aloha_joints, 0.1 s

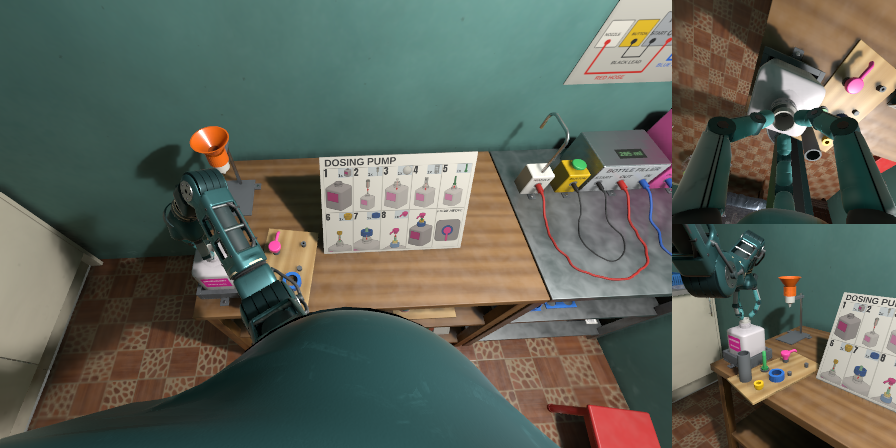R joints -41 30 81 32 -85 134, 418 374 186, -3 1 -100, 4 -100 -1, 28, tips 0 -22 152, 19 11 152, -20 11 153. Torso joints 757. Base. Head 8 58. Camera 98 10 878, 52 7 -85, 14 -99 0
[-0.715, 0.530, 1.407, 0.550, -1.478, 2.332, 0.19, 0.000, -0.022, 0.152, 0.019, 0.011, 0.152, -0.020, 0.011, 0.153, 0.757, 0.000, 0.000, 0.000, 0.141, 1.014]

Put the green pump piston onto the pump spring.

[-0.701, 0.459, 1.576, 0.555, -1.499, 2.329, 0.14, 0.000, -0.018, 0.150, 0.014, 0.008, 0.150, -0.014, 0.008, 0.150, 0.757, 0.000, 0.000, 0.000, 0.142, 1.013]
